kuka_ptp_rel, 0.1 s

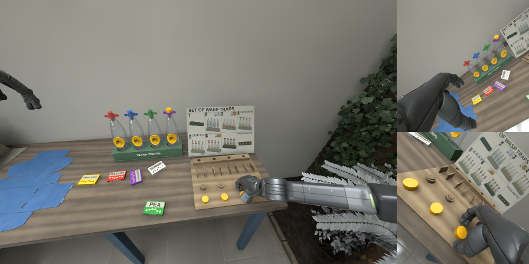R joints 76 56 -111 112 29 -43 70, 435 -208 26, 0 0 -100, 95 30 0, 45, tips 15 17 124, 24 77 125, 7 77 125, -10 40 66, -21 40 59. L joints 109 78 -60 102 86 -105 27, 374 439 483, -1 0 -100, -99 -10 1, 86, tips 15 4 124, 24 -97 125, 6 -97 126, -10 -40 66, -21 -39 60. Torso joints 357. Base. Head 0 36. Camera 82 1 645, 81 0 -59, 0 -100 0

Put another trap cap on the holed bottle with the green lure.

R: GRIP(41.7)
R: SET_thumb({thumb_x -0.3, thumb_y 2.6, thumb_z 0.0})
R: SET_index({index_x 0.0, index_y -2.0, index_z 0.0})
R: SET_middle({middle_x 0.0, middle_y -2.1, middle_z 0.0})
L: GRIP(86.4)
